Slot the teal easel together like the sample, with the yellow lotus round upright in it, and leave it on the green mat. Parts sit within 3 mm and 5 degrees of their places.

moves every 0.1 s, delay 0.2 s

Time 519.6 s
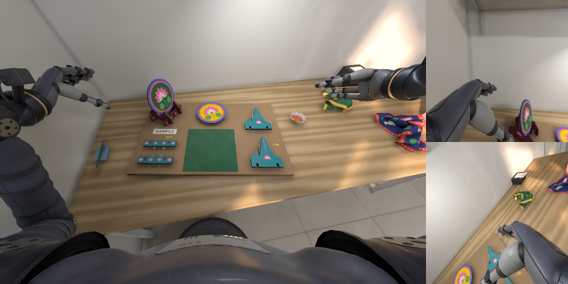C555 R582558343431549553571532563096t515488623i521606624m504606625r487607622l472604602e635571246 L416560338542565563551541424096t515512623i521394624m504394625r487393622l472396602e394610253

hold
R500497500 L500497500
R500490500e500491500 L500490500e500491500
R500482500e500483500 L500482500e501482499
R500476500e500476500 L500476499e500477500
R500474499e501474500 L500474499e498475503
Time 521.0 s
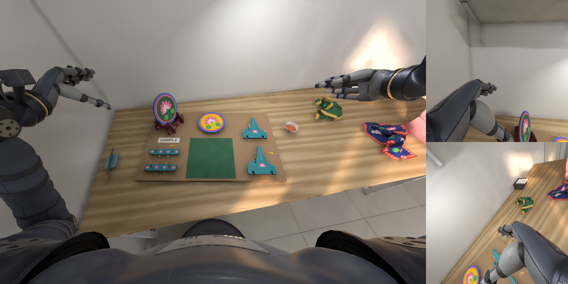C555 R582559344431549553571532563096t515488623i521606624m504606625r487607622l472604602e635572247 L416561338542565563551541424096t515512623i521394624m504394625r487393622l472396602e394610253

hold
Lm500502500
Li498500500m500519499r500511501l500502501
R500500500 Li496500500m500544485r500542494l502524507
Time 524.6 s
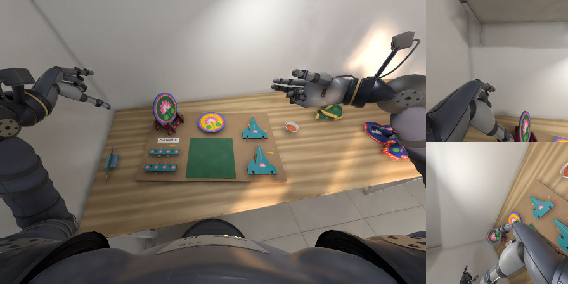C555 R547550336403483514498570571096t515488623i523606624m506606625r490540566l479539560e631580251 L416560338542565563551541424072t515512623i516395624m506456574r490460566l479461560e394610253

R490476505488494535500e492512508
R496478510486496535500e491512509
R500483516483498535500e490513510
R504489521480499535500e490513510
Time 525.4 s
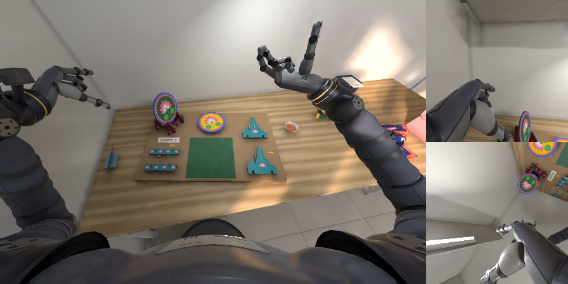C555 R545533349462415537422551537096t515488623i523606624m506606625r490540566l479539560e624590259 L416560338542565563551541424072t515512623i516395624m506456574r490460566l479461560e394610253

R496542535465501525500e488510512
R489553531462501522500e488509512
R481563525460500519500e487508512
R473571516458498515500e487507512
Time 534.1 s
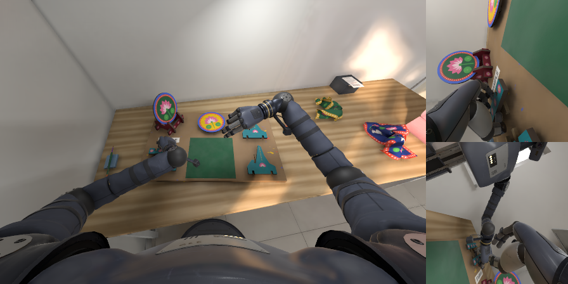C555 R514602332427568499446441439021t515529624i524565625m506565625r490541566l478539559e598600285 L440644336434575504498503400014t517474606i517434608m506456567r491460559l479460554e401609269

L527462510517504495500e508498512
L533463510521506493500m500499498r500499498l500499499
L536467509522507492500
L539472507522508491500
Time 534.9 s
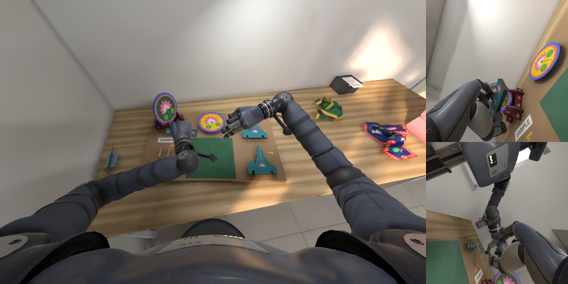C555 R514602332427568499446441439022t515528624i524566625m506565626r490540566l478539560e598600285 L467616344454571554487555417014t517474606i517434608m506455563r490458556l478458551e408610275

L538507492515514489500e504508491
L531510492512512491500e504507493
L522510493509509494500e503505495
L512506496505505497500e501502497
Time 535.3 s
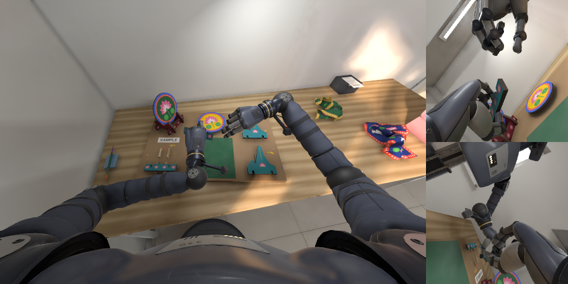C555 R514602332427568499446441439022t515528624i524566625m506565626r490540566l478539560e598600285 L485617343478560577483576437014t517474606i517434608m506455563r490457556l478458551e411613273

hold
hold
hold
hold
R494505500500499499500
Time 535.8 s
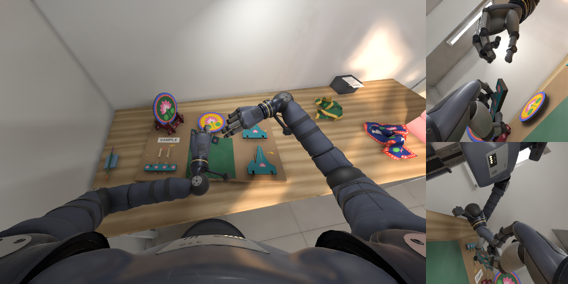C555 R514602332427568499446441439022t515528624i524566625m506565626r490540566l478539560e598600285 L490619341485555582482580443014t517474606i517434608m506455563r490457556l478458551e412614272

R487511501
R481516501500499499500
R479518500
R482516499
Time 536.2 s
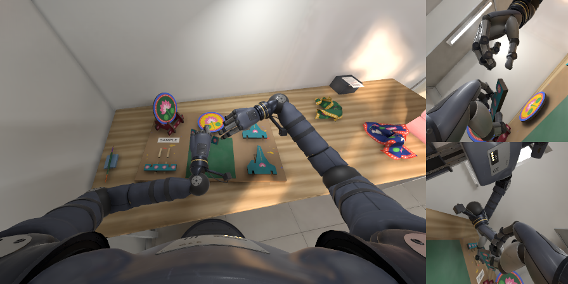C555 R511605332428569498447442439022t515528624i524566625m506565626r490540566l478539560e596601286 L490619341485555582482580443014t517474606i517434608m506455563r490457556l478458551e412614272

R488512499
R494506500
Rm500501500
hold
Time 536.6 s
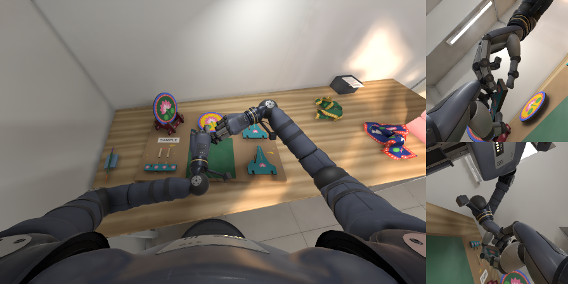C555 R504612332428569497447442438022t515528624i524566625m506564625r490540566l478539560e591604286 L489619341486555582482580443014t517474606i517434608m506455563r490457556l478458551e412614271

hold
Rt500505500i500495500m500496500
hold
Ri500494500m500495500
Rt500504500i500494500m500495500
Rt500504500i500494500m500495500
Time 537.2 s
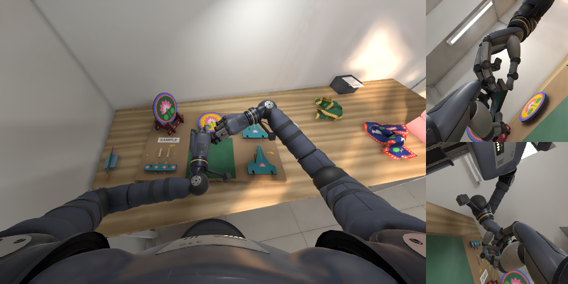C555 R504612332428569497447442438015t515531624i524562626m506561625r490540566l478539560e590604286 L489619341486555582482580443014t517474606i517434608m506455563r490457556l478458551e412614271

Rt500504500i500494500m500495500
Rt499500500i500494500m500497500
Rt500504499i499498499m500499499
Rt501510497i499497498m500497498r500500498l501500498
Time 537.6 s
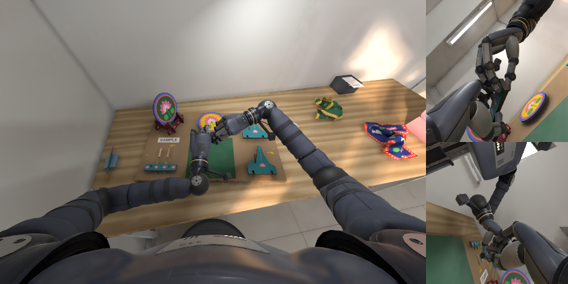C555 R504612332428569497447442438006t515534625i524556626m506556626r490540566l478539560e590604286 L490619341485555582482580443014t517474606i517434608m506455563r490457556l478458551e412614272

Rt502516495i498495497m500495497r500500497
Rt502515495l501501497
Ri498492497m499493497r500500497
Rr500500497l501500497
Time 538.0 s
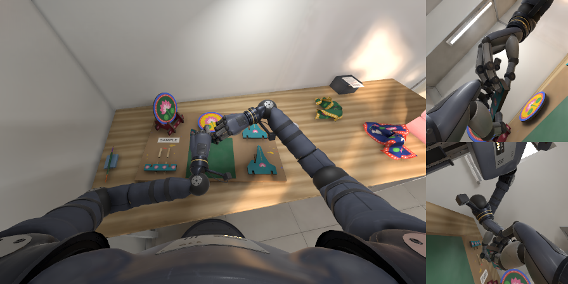C555 R504612332428569498446442438005t515536624i524555626m507556625r490540564l479539558e591604286 L490619341485555582482580443014t518474606i517434608m506455563r490457556l478458551e412614272

Rl500500498
Rr500500497l500500498
Rt502518493i498490496m500491496l500500498 Lt499497499i501504498
Rt502519493r500501497l500501498 Lt500501500i500501500
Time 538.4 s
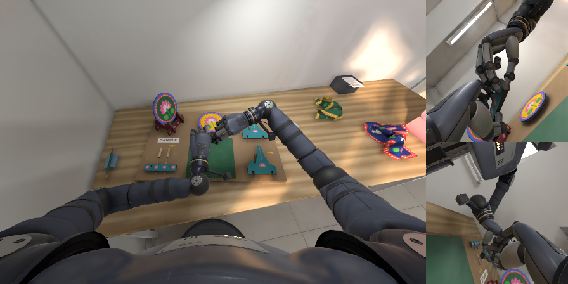C555 R504612332428569497447442438004t515536624i523555626m506556625r490540561l479540555e590604286 L490619341485555582482580443014t518474606i517434608m506455563r490457556l478458551e412614272

Rl500501498 Lt500502500i500499500
Rr500501498l500501498 Lt500503500i500497500
Lt499504501i499496500
Lt499507500i499492499m500501503r500501502l500501501
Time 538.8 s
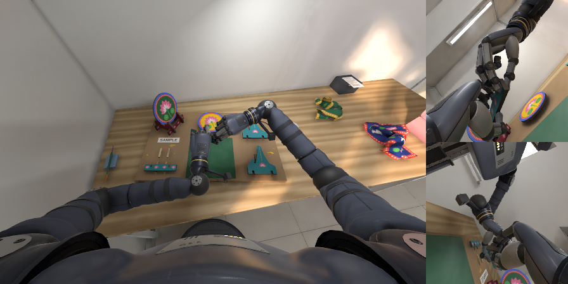C555 R504612332428569498447442438004t515536624i523555625m507555625r490541558l478540553e590604286 L490619341485555582482580443016t518475607i517433608m506455563r490457556l478458551e412614272

Rm499491495r500501499l500501499 Lt498506500i499493500m500501507r500503503l501502505
Lt499503499m500502507r500502506l500501503
Li500499500m500500506r500501504l501502505
Rr499501499 Lm500500505l500500503
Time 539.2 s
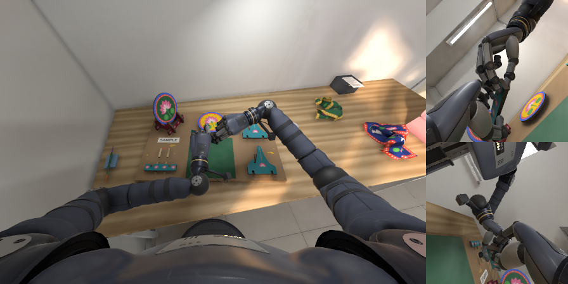C555 R504612332428569497446442438003t515536624i523555625m507555625r490541557l478541551e590604286 L490619341485555582482580443026t517482607i516425607m506456566r490458557l478459552e412614272

R502503499502500499500 L498498497498499500500r500500502
R505509497507501497500 L493496491495499502500r500500502l500500502
R508515495513503495500 L483502492490498505500m500500501r500500502
R511520493519504494500 L470514501483496508500r500500502
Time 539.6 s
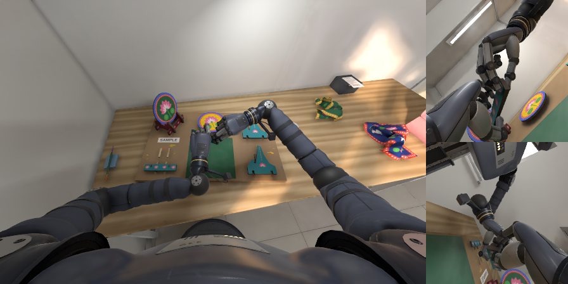C555 R504612332428570498446443438003t515536624i523555625m507555625r490543556l478542551e591604286 L489618341485556581483580442027t516482606i516424607m506457573r490459562l478460557e412614271

R513524493522505493500e525501477 L462524501477494511500r500500502l501500501e480489499
R515527493523506492500 L459529492475493513500r500500502e481489498
R515528492523505492500 L459530481474492514500l500501501e485493495
R514528492522504493500 L459528472474490515500l500501501e490497493
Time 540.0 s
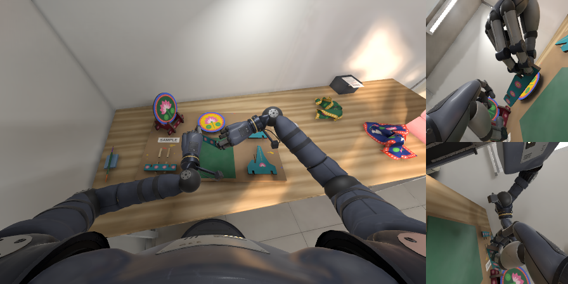C555 R509621330435573521438466429003t515536624i523555625m507555625r490543556l478542551e599605279 L477624339474572565478561424027t516482606i516424607m506457574r490460564l478460559e405611270

R510527494518504495500 L460521469476488516500e495500495
R506525497511502497500 L463514469479486516500e501502497
R503518499505501498500 L469508472484486513500e504504498
R502509500 L478503479489488510500e510513488
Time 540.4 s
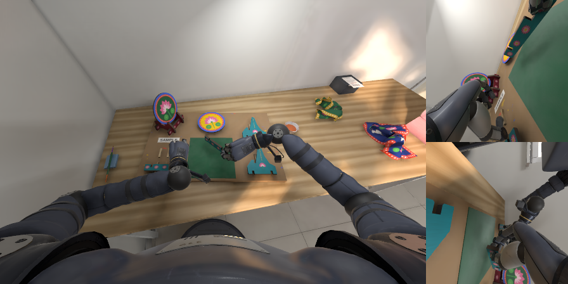C555 R515633329445568549431496428003t515536624i523555625m507555625r490543556l478542551e608606267 L458637327450581530482523405027t516482606i516424607m506457574r490460566l479461560e400609267

L486500486493491507500e515519480
R500499499 L494500493497495504500e511513486
hold
L500500501
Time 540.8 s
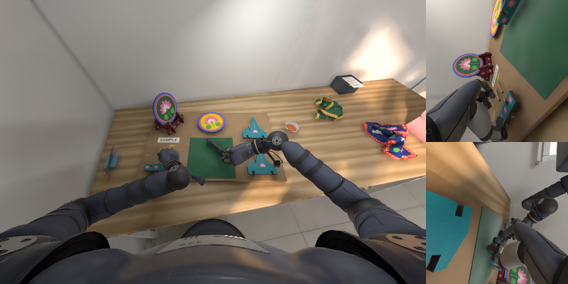C555 R516638328447567552430500428003t515536624i523555625m507555625r490543556l478542551e608606264 L447638316435576505496503400027t516482606i516424607m506457574r490460566l479461560e403614262

hold
hold
R499504500500500502500 L495506500e498502491
R499509500501500503500 L490512501500500501500e496504483
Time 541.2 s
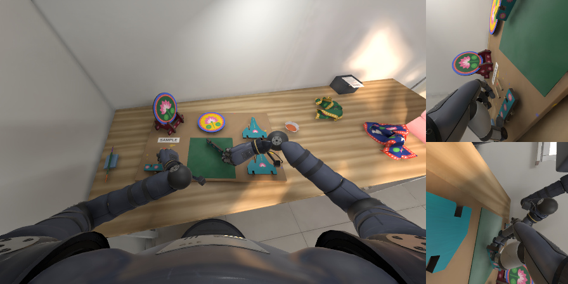C555 R516638328447567552430500428003t515536624i523555625m507555625r490543556l478542551e608606264 L447638315434575504498503400027t516482606i516424607m506457574r490460566l479461560e404615261

R499509500501500502500 L487514501e493501484
R500505500 L488513501
R500502500500500501500 L490511500
R500502500 L493508500
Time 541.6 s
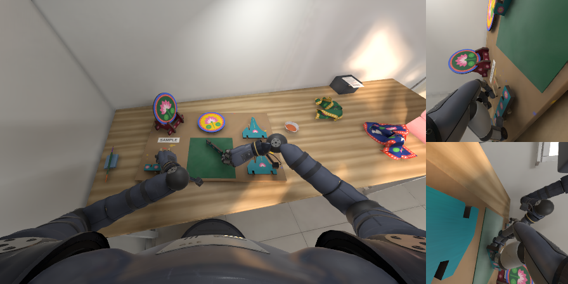C555 R515641328445565553430499428003t515536624i523555625m507555625r490543556l478542551e607608263 L443643316433574503498502400027t516482606i516424607m506457574r490460566l479461560e403616256

L495505500
L496503500
L498502500
Rt503519492m498490495
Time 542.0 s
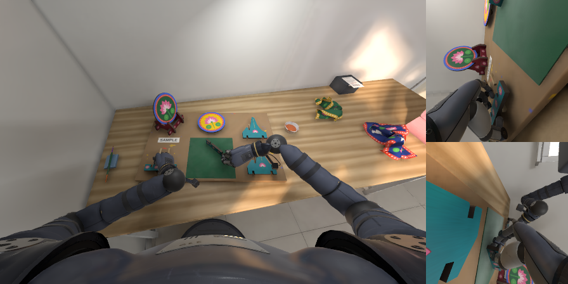C555 R515642328444564553430498428003t515536624i523555625m507555625r490543556l478542551e607608262 L440646316433574503498503400027t516482606i516424607m506457574r490460566l479461560e400615253

hold
hold
Rt501510497i499495498m500495498 Lt501495500i501505500
Rt500500501i500499500m501500500
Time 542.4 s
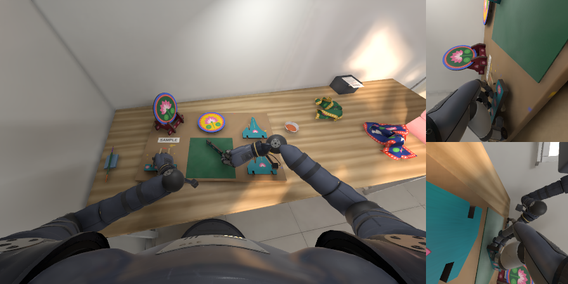C555 R515642328444564553430498428003t515537624i523555625m506555625r490543556l478542551e607608262 L439647316433574503498503400027t516482606i516424607m506457574r490460566l479461560e399615253

Rt500498500i500501500m501502500 Li500505500
R500500500t500498500i500503500m501503500 Lt500498500i500505500
Rt500497500i500504500m500504500 Li500505500
Rt500493500i500509500m500508500r500499502l500499501 Lt500502500i501505500
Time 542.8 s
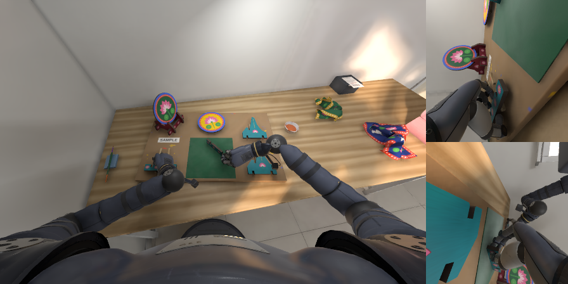C555 R515642328444564553430498428006t515534625i524556626m506556625r490543556l478542551e607608262 L439647316433574504498503400020t517478606i517429607m506457574r490460566l479461560e399615253

Rt500495500r501497503l501497503 Lt500504500i501505500
Ri500505500r500498506l500499504 Li501505500
Rr500499504l501499503 Li500505500
Rr500500503l501500506 Li500502500
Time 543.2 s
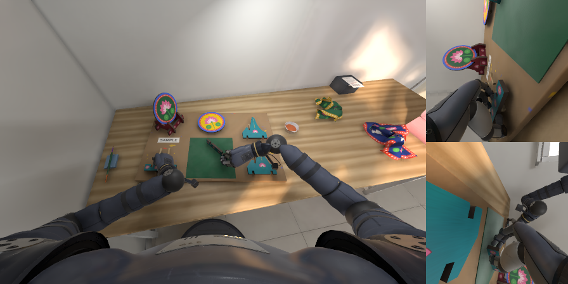C555 R515642328444564553430498428020t515529624i523564626m507564625r490541557l478541552e607608262 L439647316433574504498503400018t517479606i518435608m506457574r490460566l479461560e399615253

Rr500500502 Lt500496499i500501499l500500499
Rr500500502 Lt500493499i501503498m500500497r500500498l501500498
Rr500500502 Lt500492498i501506497r500500497l501500497
Rr500500502 Lm500500497
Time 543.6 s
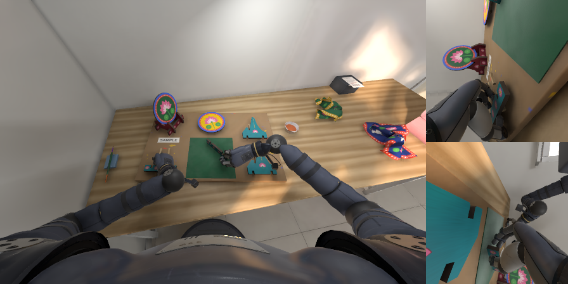C555 R515642328444564553430498428022t515528624i524565626m507565625r490540562l479539558e607608262 L439647316433574504498503400018t517480606i518438608m506457574r490460566l479461560e399615253

R502497498r500500502 L500498500t500495498i501510496m500500497r500500497l501500497
R506493494r500500502 L500495500i502509496m500500497r500500497
R509488490 L501486499501501499500m500500497l501500498
R511482488498500500500 L504475498502501499500m500500497r500500497l500500498
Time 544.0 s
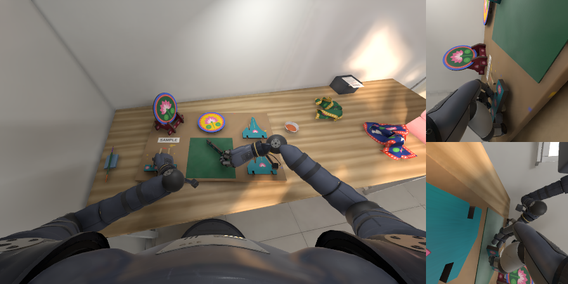C555 R516641328444564553430498428022t515528624i524565626m507565625r490540565l479540559e607608262 L439647316433574504498503400014t517475606i517436608m506457570r490460562l479461557e399615253

R508476491495500502500 L512465495506503497500
R502471496490499504500 L524459492512507493500t499497498i501510495m500500497r500499497l500499498e509508493
R496468500487499504500 L533459493517510489500e517517480
R493467502485499505500 L538463498519512488500e521519475
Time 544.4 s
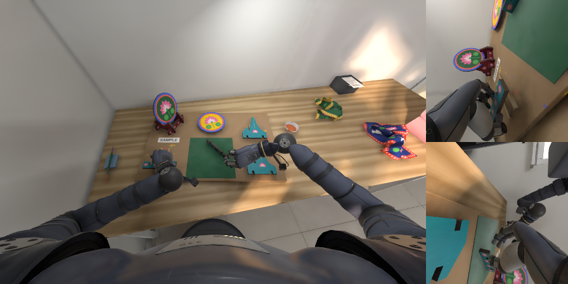C555 R520634324444566550430495429022t515528624i524565626m507565625r490540566l479540559e613604260 L442637315435576509495507400014t518475607i518436609m506457566r491460559l479461554e399614255

R493468502485499505500 L540469504521512487500m500499498r499499499l500499499e516512483
R493468502485499505500 L542475510522513487500e508505494
R493468503485499505500 L543481516523513487500e503502502
R493469503485499505500 L542485521523513486500t498497498m500499499r500499499l500499499
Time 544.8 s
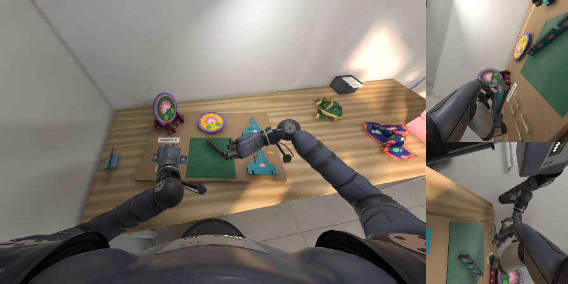C555 R517620323439571535432475431022t515528624i524565626m507565625r490540566l479540559e611602267 L459620316453579540483536408014t518475607i517436609m506456564r490459557l479460552e407621247

R493470502486499505500 L540492525521513486500
R493472502487499505500 L537499528519513488500
R494476502489499504500 L531503527516511490500
R496481502491499503500 L523505523512508492500e503499512
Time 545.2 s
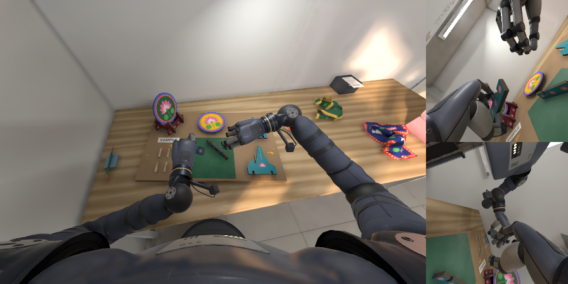C555 R514606324433572518436455438022t515528624i524565626m507565625r490540566l479540559e607601274 L478613325478567571478567430015t517475607i517436609m506455562r490458556l478459551e409621249

R497488501494499502500 L514505515507505495500
L506503507
L502501501501501499500
hold
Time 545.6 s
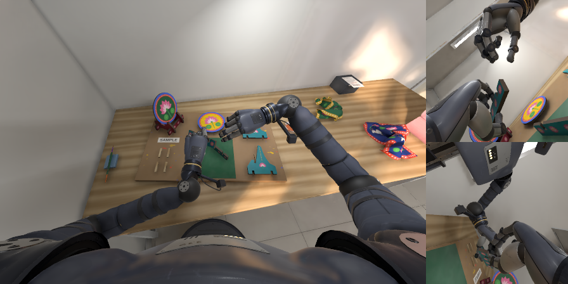C555 R512597324430571507439444444022t515528624i524565626m507565625r490540566l479540559e605600279 L488614336494554584479581446015t517475607i517436609m506455562r490458556l478458551e411621253

R500500500
R497503501
R492509502499499501500
R487516503
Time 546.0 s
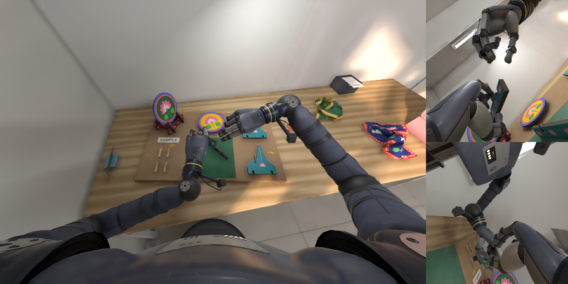C555 R512597324429571506439444444022t515528624i524565626m507565625r490540566l479540559e604600279 L489614336496554584479582447015t517475607i517436609m506455562r490458556l478458551e411621253

R482520503499499500500
R481519502e488506504
R484515501
R491509500
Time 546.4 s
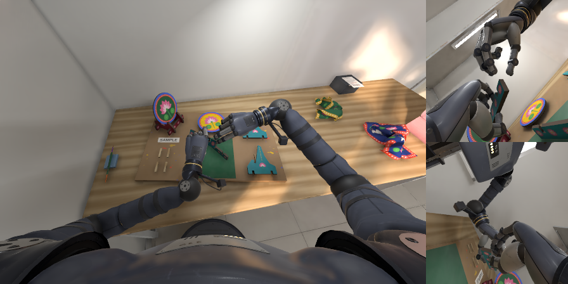C555 R506603325429570504440443444022t515528624i524565626m507565625r490540566l479540559e600603280 L489614336496554584479582447015t517475607i517436609m506455562r490458556l478458551e411621253

R496504500
R499501500
hold
Rm499501501
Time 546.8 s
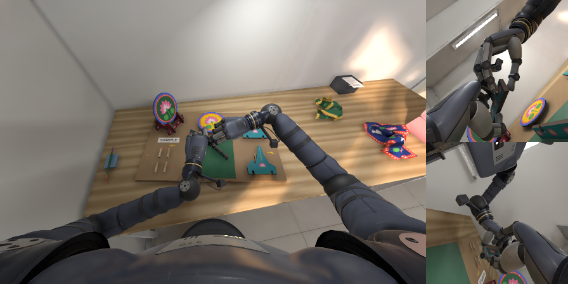C555 R502608325429570504440443444021t515528624i524565626m507565625r490540566l479540559e597604281 L489614336496554584479582447015t517475607i517436609m506455562r490458556l478458551e410621253

Rt500505500i500494500m499496500
hold
Ri500494500m500495500
Rt500504500i500494499m500496500
Rt500504500i500494500m500496500
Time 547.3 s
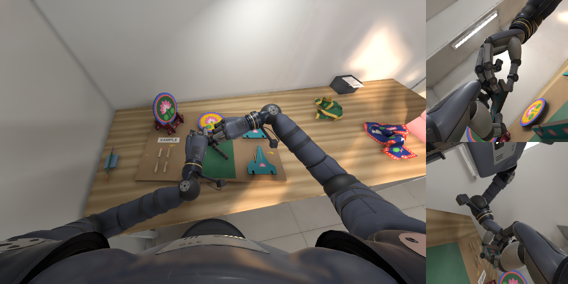C555 R502608325429570504440443444013t515532624i524560626m506561625r490540566l479540559e597604281 L489614336496554584479582447015t517475607i517436609m506455562r490458556l478458551e410621253

Rt500504500i500494500m500495500
Rt500499500i500500499m500495500
Ri500501499m500498500
Rt501508498i499496499m500499499
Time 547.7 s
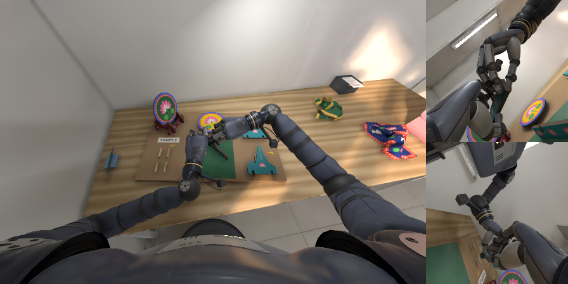C555 R502608325429570504440443444006t515534625i524555626m506556626r490540566l479540559e597604281 L489614336496554584479582447015t517475607i517436609m506455562r490458556l478458551e411621253

Rt501514496i499492499m500497498r500500497l500500498
Rt502517495i498490498m500495497
Rt501515495i498491497m500494497r500500497l501500497
Rt501516495i498491496m499493497r500500497
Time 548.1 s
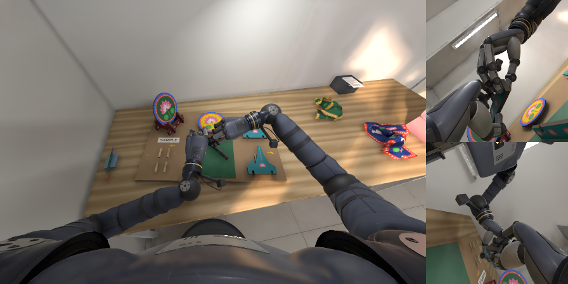C555 R502608325429570504440443444005t515535624i524555626m506556625r490540564l479540558e597604281 L489614336496554584479582447015t517475607i517436609m506455562r490458556l478458551e411621253

Rr500500497l501500498
Rr500500497l500500498
Lt497497498i502511494r500499499
Rm500494497r500501497l500500498
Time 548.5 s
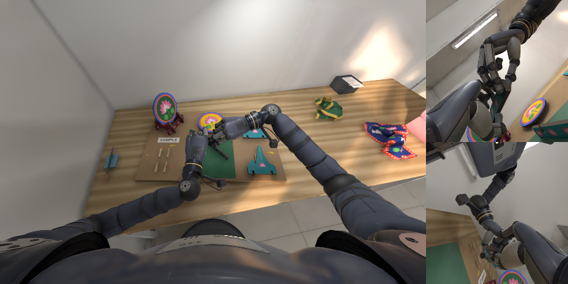C555 R502608325429570504440443444004t515536625i524554626m506555625r490540561l479540555e597604281 L489614336496554584479582447015t517475607i517436609m506455562r490458556l478458551e411621253

Rt502520493i497489496m500492496l500501498 Lt499498499i501506497
Rt502521492i497488495r500501498l500501498 Lt501500500i500500501r500501500
Rr500501498l500501498 Lt501502500i500499500
Lt500503500i500497500
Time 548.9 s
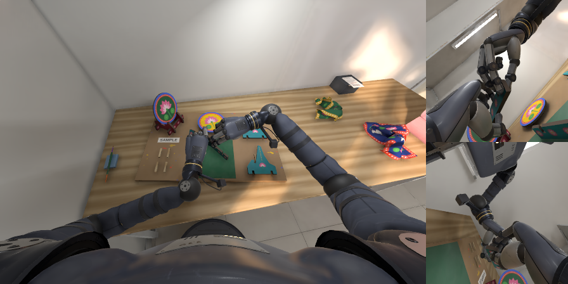C555 R502608325429570504440443444004t515536625i524554626m506555625r490541558l479540553e597604281 L489614336496554584479582447016t516475607i517435609m506455562r490457556l478458551e411621253

Lt499504500i499496499
Rr499501499l500501499 Lt499507500i499490499m500501503r500501502l500501501
Lt499507500i499491499m500501506r500501506l501503503
Lt500503499r500501506l500502505
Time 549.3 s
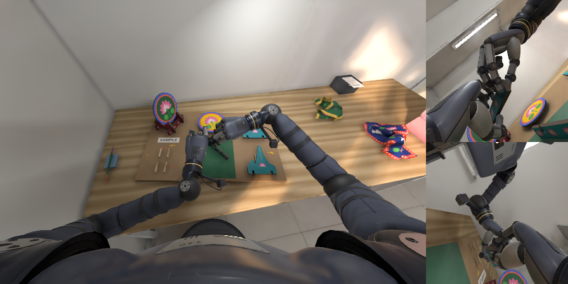C555 R502608325429570504440443444003t515536624i525554626m506556625r490541556l478541551e597604281 L489614336496554584479582447022t517479607i517431609m506455562r490458556l478458551e411621253

Lt500499499m500500506
Lm500500506l500500502
R500503498503500499500 L499497496i500501500r500500502l501500502
R500510494508501498500 L498493489501499499500m500500503
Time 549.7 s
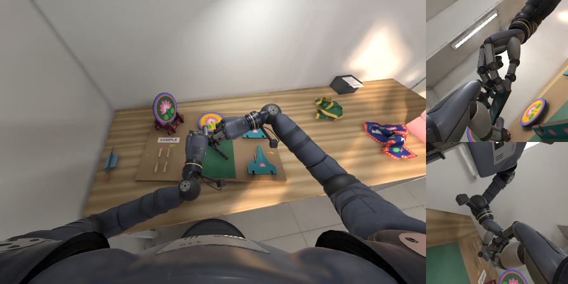C555 R502608325429570504440443444003t515536624i525554626m506556625r490542556l478542551e597604281 L489614336496554584479582447029t516483607i516424608m506456570r490459562l478461556e411621253

R499518490513501495500 L494490481504498497500r500500502l500500502
R499525486518501493500 L487489475507497494500r500500502l500500502
R499530484521502492500t504521492m499491495r500501500 L482490476509496492500
R498532483523502491500 L483493482508496493500r500500502l500500502
